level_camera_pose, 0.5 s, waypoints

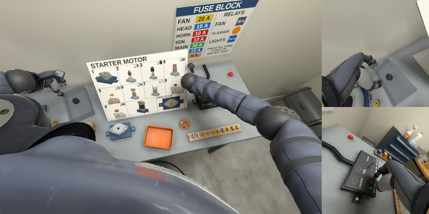R 243 654 379, 13 99 3, 99 -13 4, 0, tips 15 40 124, 16 54 125, 6 45 63, -10 43 56, -22 42 51. L -439 549 369, 0 100 0, 32 0 -95, 44, tips 15 -17 124, 23 -77 125, 6 -76 125, -10 -40 66, -21 -39 60. Base. Head 23 63. Camera 709, 0 89 45, 100 0 0
R561663345513599503599487504000t500500500i500500500m500500500r500500500l500500500 L390637342500600500532500405044t500500500i500500500m500500500r500500500l500500500 B500500500 E500500

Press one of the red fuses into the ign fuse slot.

R561666345513599503599487504000t504523490i505477489r500499501 Lm500501500l501500500
